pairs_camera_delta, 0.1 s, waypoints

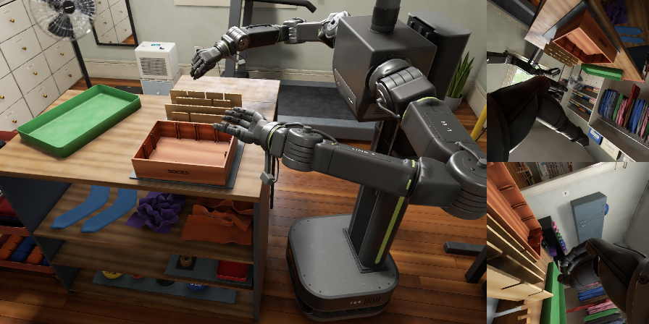R -167 -309 1240, -65 64 41, -40 16 -90, 13, tips 13 26 105, 20 53 106, 5 52 105, -9 34 56, -18 32 50. L -48 -83 764, -95 -29 6, -12 21 -97, 81, tips 13 10 103, 18 -89 104, 3 -90 105, -11 -90 102, -24 -88 86. Base. Camera 1320, -2 -77 -64

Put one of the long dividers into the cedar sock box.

R: position x=-3 y=+5 z=+8 rotation rx=+8.9 ry=-5.6 rz=-4.9 index index_x=+0 index_y=+0 index_z=+0 middle middle_x=+0 middle_y=+0 middle_z=+0 ring ring_x=+0 ring_y=+0 ring_z=+1 little little_x=+0 little_y=+0 little_z=+1 | L: position x=+9 y=-16 z=+10 rotation rx=+10.6 ry=-0.9 rz=-4.7 middle middle_x=+0 middle_y=+0 middle_z=+0 | base forward=+0 left=+1 turn_left=+0.0
